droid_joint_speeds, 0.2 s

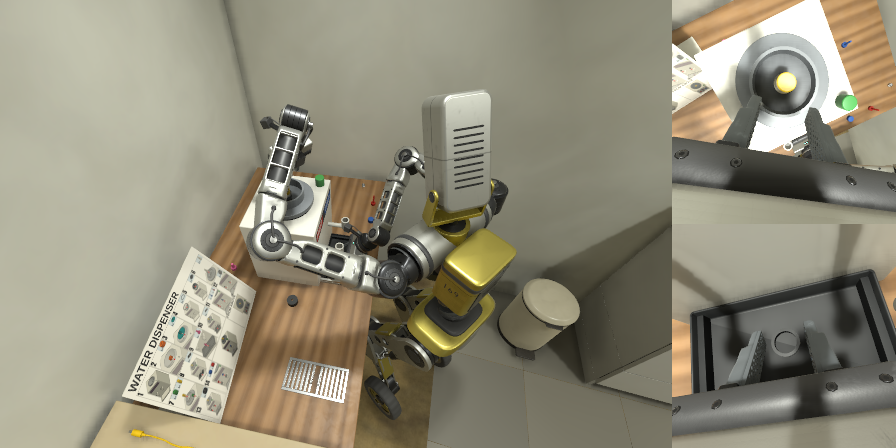R joints 86 -1 -124 111 -157 61 -76, 356 113 32, 52 42 -74, 63 -77 0, 44. L joints 129 45 -88 92 -76 105 -129, 454 223 452, 34 1 -94, 4 -100 0, 50. Torso joints 354. Base. Camera -203 572 1066, 51 -41 -76, -64 -77 -1

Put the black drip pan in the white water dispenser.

[0.02, 0.01, 0.01, 0.02, 0.02, 0.00, -0.01, 0.61, 0.49, 0.04, -0.59, -0.12, 0.21, 0.08, 0.49, 0.72, -0.009, 0.000, 0.000, 0.00]
